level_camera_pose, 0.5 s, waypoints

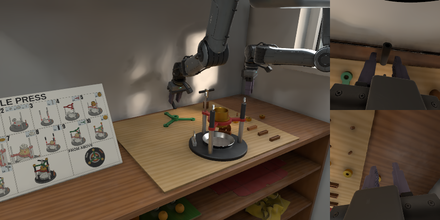R 441 387 1277, 0 100 0, 53 0 85, 30. L 48 447 1320, -16 92 37, 88 -4 47, 34. Base. Camera 505, 0 36 93, 100 1 0
R610597569500600500553500585030 L512612580484592537588496547034 B500500500

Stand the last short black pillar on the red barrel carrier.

L511618583485592537588495548034
